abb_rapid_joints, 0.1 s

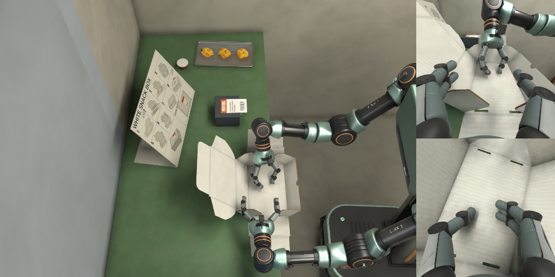R joints 36 -9 66 30 -104 -12, 565 -27 802, -12 58 -81, 92 37 13, 35, tips 0 -26 144, 12 25 146, -12 25 146. L joints 33 10 55 90 -92 -1, 593 95 878, 5 -99 -14, -100 -5 0, 101, tips 0 60 146, 12 -59 147, -12 -59 147. Torso joints 642. Base. Camera 653 796 2368, 9 -55 -83, -100 -7 -6
T_ROB_R: MoveAbsJ [36.2,-9.0,65.5,29.7,-104.4,-11.5], vmax, fine, tool0;
T_ROB_R: g_MoveTo 34.6;
T_ROB_R: Set_thumb [0.0,-26.5,144.4];
T_ROB_R: Set_index [11.5,25.1,146.5];
T_ROB_R: Set_middle [-11.5,25.3,145.9];
T_ROB_L: MoveAbsJ [33.4,9.7,55.5,89.7,-92.5,-1.2], vmax, fine, tool0;
T_ROB_L: g_MoveTo 101.2;
T_ROB_L: Set_thumb [0.0,59.7,145.6];
T_ROB_L: Set_index [11.5,-58.7,147.0];
T_ROB_L: Set_middle [-11.5,-58.6,146.8];
Set_torso [641.6];
Set_base [0.0,0.0,0.0];

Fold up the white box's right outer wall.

T_ROB_R: MoveAbsJ [35.5,-8.9,64.7,29.2,-102.8,-12.4], vmax, fine, tool0;
T_ROB_R: g_MoveTo 24.6;
T_ROB_R: Set_thumb [0.0,-20.5,143.4];
T_ROB_R: Set_index [11.5,19.1,145.5];
T_ROB_R: Set_middle [-11.5,19.3,144.9];
T_ROB_L: MoveAbsJ [31.0,9.8,58.3,90.4,-92.0,0.3], vmax, fine, tool0;
T_ROB_L: g_MoveTo 107.8;
T_ROB_L: Set_thumb [0.0,62.7,145.6];
T_ROB_L: Set_index [11.5,-61.7,147.0];
T_ROB_L: Set_middle [-11.5,-61.6,146.8];
Set_torso [640.3];
Set_base [0.2,-0.1,0.0];
